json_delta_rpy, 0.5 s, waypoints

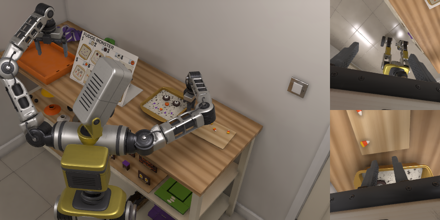R 491 -419 94, 0 1 -100, -89 45 0, 31. L 396 240 454, 0 0 -100, 0 -100 0, 110. Base. Camera -1020 -340 1477, 73 3 -68, 8 -100 4

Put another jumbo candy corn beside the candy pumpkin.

{"right": {"position": {"x": -18.1, "y": -112.4, "z": -24.9}, "rotation": {"roll": -0.2, "pitch": 0.1, "yaw": 4.8}, "grip": 0.30}, "left": {"position": {"x": 0.3, "y": 0.0, "z": 0.0}}, "base": {"forward": 0.1, "left": 0.1, "turn_left": 0.0}}
